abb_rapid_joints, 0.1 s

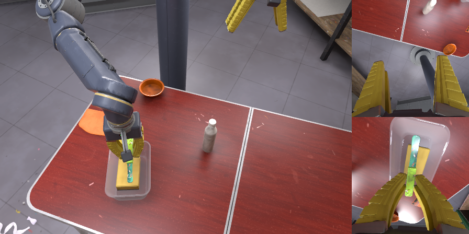R joints 62 12 -69 54 92 -103 62, 717 -108 96, -1 0 -100, 15 -99 0, 17. L joints 87 51 -83 125 -128 117 -141, 470 240 353, 0 0 -100, 7 -100 0, 110. Camera 1117 35 778, -61 -1 -79, -2 100 0
T_ROB_R: MoveAbsJ [62.1,11.7,-68.7,54.0,92.0,-103.5,62.4], vmax, fine, tool0;
T_ROB_R: g_MoveTo 17.0;
T_ROB_L: MoveAbsJ [86.6,50.8,-82.8,125.0,-128.1,116.7,-141.1], vmax, fine, tool0;
T_ROB_L: g_MoveTo 110.1;

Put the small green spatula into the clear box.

T_ROB_R: MoveAbsJ [62.4,11.2,-68.4,51.9,91.3,-102.5,63.8], vmax, fine, tool0;
T_ROB_R: g_MoveTo 3.3;
